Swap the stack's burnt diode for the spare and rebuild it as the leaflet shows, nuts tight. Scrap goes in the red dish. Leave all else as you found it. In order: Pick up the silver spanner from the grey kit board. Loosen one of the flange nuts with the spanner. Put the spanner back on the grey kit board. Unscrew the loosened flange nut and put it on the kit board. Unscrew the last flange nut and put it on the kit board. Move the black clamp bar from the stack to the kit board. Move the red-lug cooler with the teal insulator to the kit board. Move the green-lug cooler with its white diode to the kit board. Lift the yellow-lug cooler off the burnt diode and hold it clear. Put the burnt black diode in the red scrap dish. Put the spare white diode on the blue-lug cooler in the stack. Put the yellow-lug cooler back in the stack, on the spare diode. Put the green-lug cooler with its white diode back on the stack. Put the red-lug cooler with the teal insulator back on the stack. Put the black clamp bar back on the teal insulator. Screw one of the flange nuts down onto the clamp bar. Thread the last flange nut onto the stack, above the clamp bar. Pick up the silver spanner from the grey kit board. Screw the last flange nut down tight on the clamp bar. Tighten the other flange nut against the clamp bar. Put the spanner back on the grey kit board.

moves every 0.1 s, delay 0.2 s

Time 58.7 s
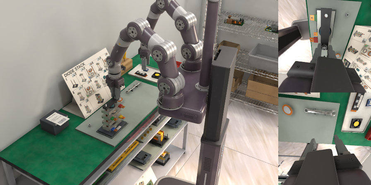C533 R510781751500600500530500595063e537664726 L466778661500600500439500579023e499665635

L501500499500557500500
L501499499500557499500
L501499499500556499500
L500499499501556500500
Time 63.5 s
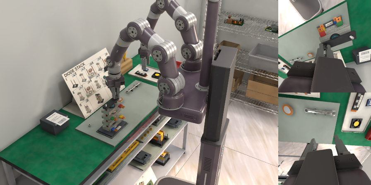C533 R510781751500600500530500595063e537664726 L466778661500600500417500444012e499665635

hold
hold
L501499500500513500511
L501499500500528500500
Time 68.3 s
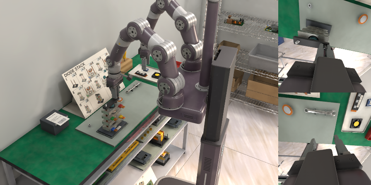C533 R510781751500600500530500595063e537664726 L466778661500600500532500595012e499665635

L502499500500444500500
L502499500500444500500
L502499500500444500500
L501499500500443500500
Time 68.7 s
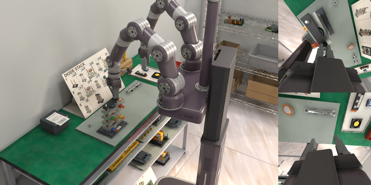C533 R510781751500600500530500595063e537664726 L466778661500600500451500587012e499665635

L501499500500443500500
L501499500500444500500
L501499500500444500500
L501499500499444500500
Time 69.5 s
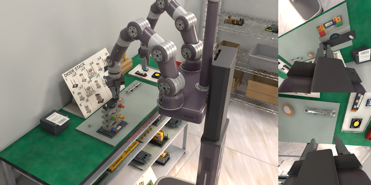C533 R510781751500600500530500595063e537664726 L466778661500600500417500445012e499665635

L501499500500498500500
hold
hold
L501499500500513500511
L501499500500527500500
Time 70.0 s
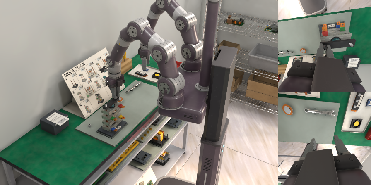C533 R510781751500600500530500595063e537664726 L466778661500600500423500436012e499665635

L501499500501541500500
L501500499501551500500
L501500499500555500500
L500499499500556500500
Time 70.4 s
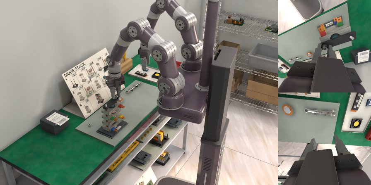C533 R510781751500600500530500595063e537664726 L466777661500600500403500476023e500665635

L500499499501556500500
L501499499501556500500
L501499499500556500500
L501499499500556500500
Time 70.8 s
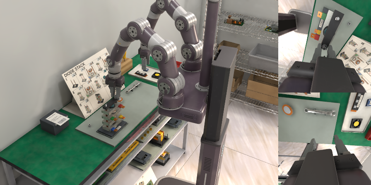C533 R510781751500600500530500595063e537664726 L466778661500600501417499555023e500665635

L501500499500556500500
L501500499500556500500
L501499499500556499500
L501499499500556499500
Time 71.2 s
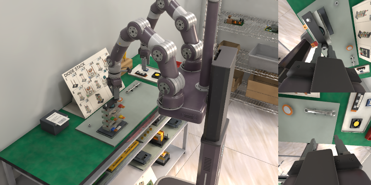C533 R510781751500600500530500595063e537664726 L466778661500600500485500599023e499665635

L500499499500556500500
L500499499500553500500
L501499499500533500500
L501500499500512500500
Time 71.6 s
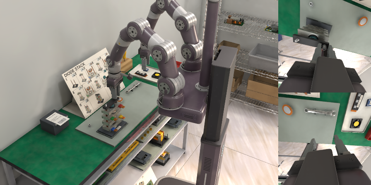C533 R510781751500600500530500595063e537664726 L466777661500600500563500578023e499665635

hold
hold
L501499499500487500477
L501499499500474500500
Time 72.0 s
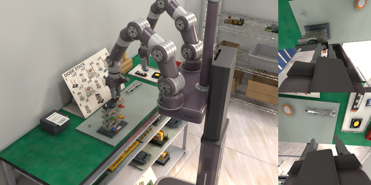C533 R510781751500600500530500595063e537664726 L466778661501600499577500564023e499665635

L501499499500461501500
L501499500500452501500
L501499500500447500500
L501499500500446500500
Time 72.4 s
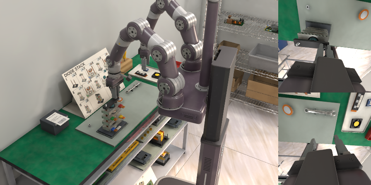C533 R510781751500600500530500595063e537664726 L466778661500600500543500590012e499665635

L501499500500446500500
L501499500500446500500
L501499500500447500500
L501499500500447500500
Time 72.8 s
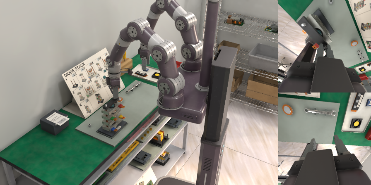C533 R510781751500600500530500595063e537664726 L466778661500600500465500594012e499665635

L501499500500446500500
L501499500500446500500
L501499500500447501500
L501499500499447500500
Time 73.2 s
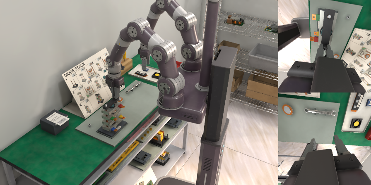C533 R510781751500600500530500595063e536664726 L466778661500600500409500541012e499665635

L501499500500446500500
L501498500500450501500
L501497500500469501500
L501496500500488500500
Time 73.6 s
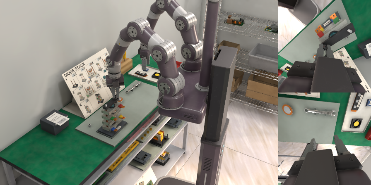C533 R510781751500600500530500595063e537664726 L466777661500600500407500464012e500665635

hold
hold
hold
L501491499500503500500
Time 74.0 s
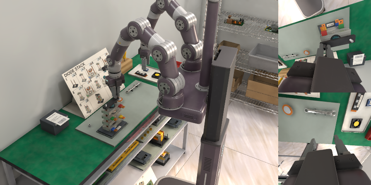C533 R510781751500600500530500595063e537664726 L466777661500600500415500447012e500664635

L500483499500505500500
L497476500500507500500
L493475500500508499500
L489485500500507499500
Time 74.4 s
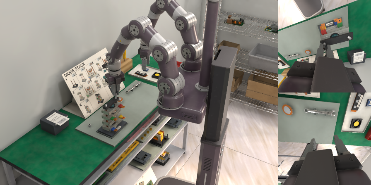C533 R510781751500600500530500595063e537664726 L466771661499600500412500453012e502661633

L485499501500506500500
L479515502500509500500
L474528502500512500500
L471538502501513501500
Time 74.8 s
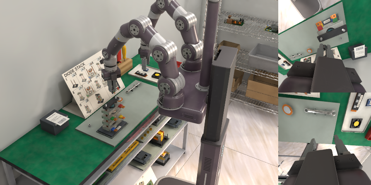C533 R510781751500600500530500595063e536664726 L459769662501600500407501463012e498663633

L472543503501514501500
L474546502501514501500
L475547502501514501500
L475547502501514501500
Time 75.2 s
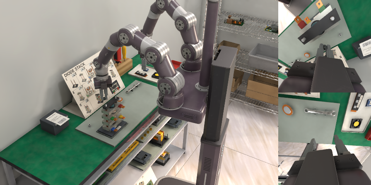C533 R510781751500600500530500595063e537664726 L447787663502600500402502483012e485678638

L476547502501514502500
L479548501501514502500
L482548501501514502500
L489542500500512501500
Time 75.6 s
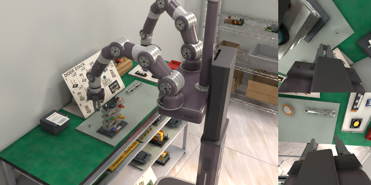C533 R510781751500600500530500595063e537664726 L436808664501600500400501503012e475698641

L496533500500509501500
L500522500501505501500
L501514499
L501506499
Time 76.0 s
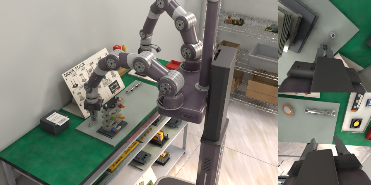C533 R510781751500600500530500595063e537664726 L433823665501600500401501517012e472712643

hold
L501501499
hold
L501501499500500500527
hold
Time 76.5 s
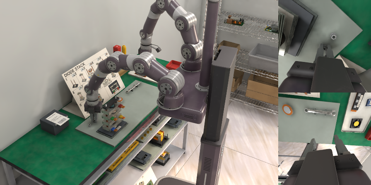C533 R510781751500600500530500595063e537664726 L433824665500600500401500517012e471713643

hold
hold
hold
hold
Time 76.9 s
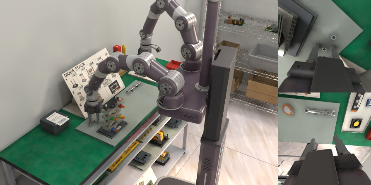C533 R510781751500600500530500595063e537664726 L433825665500600500401500517039e471713643

L501497499
L500487499
L501475499500501500500
L504461498500504500500
L508450496500507500500
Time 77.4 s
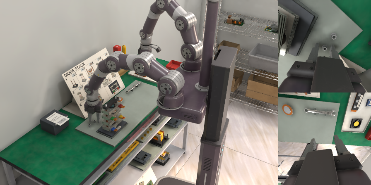C533 R510781751500600500530500595063e537664726 L433821665500600500401500517039e472708642

L512445493500508500500
L516445492500509499500
L518446491499509499500
L519446490499509499500
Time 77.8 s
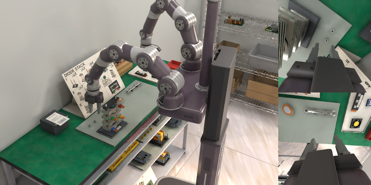C533 R510781751500600500530500595063e537664726 L437800663499600501404499527039e478688639

L522448488500510499500
L526452486500510499500
L530462484499509499500
L531474484499508499500
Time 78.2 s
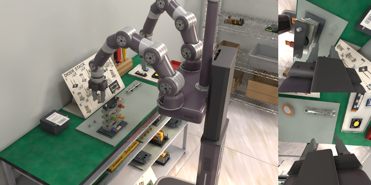C533 R510781751500600500530500595063e537664726 L445778659499600501408499540039e490669633

L526488486499506499500
L520501489500505499500
L514517492500505499500
L510528494499504499500
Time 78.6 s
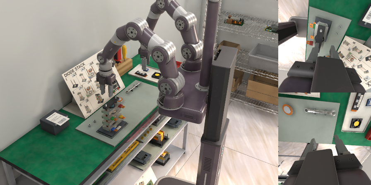C533 R510781751500600500530500595063e537664726 L457770653499600500413499549039e499662628

L506528497
L503520499500501500500
L501510499
hold
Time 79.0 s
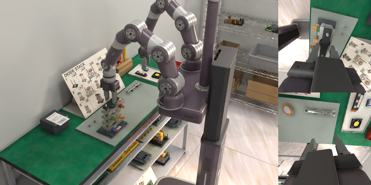C533 R510781751500600500530500595063e536664726 L460780651501600499415501553039e495667631

hold
hold
L501499500501500500461
hold
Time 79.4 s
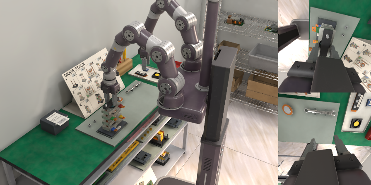C533 R510781751500600500530500595063e537664726 L460782651500600500416500554039e494667631

hold
hold
hold
L501490499
L501480500
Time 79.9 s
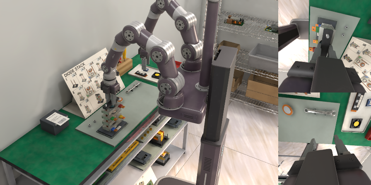C533 R510781751500600500530500595063e537664726 L460782651500600500416500554026e494667631

L503472501
L508469504
L517475512
L524484518
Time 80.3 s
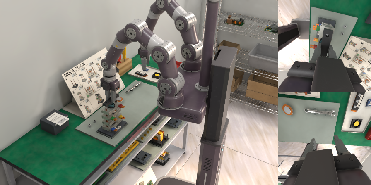C533 R510781751500600500530500595063e537664726 L461773652500600501416500554026e500661628

L522492516
L517496512
L518500512
L522504515
